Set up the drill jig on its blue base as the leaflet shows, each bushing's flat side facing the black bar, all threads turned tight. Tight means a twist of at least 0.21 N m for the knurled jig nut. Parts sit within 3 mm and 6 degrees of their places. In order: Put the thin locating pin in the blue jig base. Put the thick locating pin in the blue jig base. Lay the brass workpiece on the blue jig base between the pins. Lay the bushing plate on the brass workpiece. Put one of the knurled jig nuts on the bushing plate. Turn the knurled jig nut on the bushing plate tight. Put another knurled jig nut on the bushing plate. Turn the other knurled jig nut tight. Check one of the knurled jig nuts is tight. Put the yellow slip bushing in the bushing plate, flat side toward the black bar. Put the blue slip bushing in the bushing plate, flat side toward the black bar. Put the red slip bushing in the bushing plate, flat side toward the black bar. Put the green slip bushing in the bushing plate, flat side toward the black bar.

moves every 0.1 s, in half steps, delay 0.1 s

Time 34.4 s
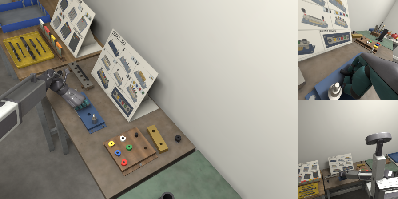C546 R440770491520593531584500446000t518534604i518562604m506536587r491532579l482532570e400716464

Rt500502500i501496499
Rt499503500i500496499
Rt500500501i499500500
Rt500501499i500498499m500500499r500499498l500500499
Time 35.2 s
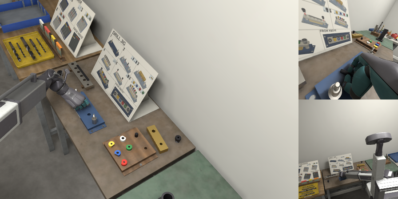C546 R440770491520593531584500446000t518536603i519558603m506534583r491531575l483531566e400716464

Rm500499496r500499496
Rr500499496
Rm500500498r500500496
Rm500500498
R504500499t500502499i501496498m500500497r500500496l500500499
R504498499m500499496r500499496
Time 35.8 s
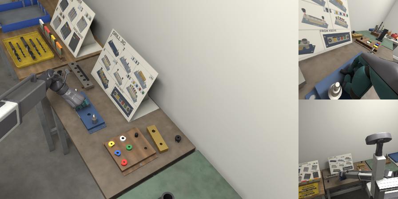C546 R440770491520593531584500446000t518536603i519558604m507533578r491530571l483531562e400716464

R502492500r500499496l501500499
R502488500t499501500i500497499m500500499l501500500
R502484500t499501499m500501501r500500499l501500502
R502482500m500501502r500501500
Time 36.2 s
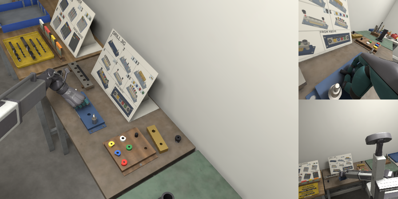C546 R440768491520593531584500446000t518536604i519557603m507533575r492529568l483531560e400714464

R502480500t500502499i500497499m500500502r500501501l500500503
R502480500m500500502
R504480499i501497498
R504480499t500502499i500498499
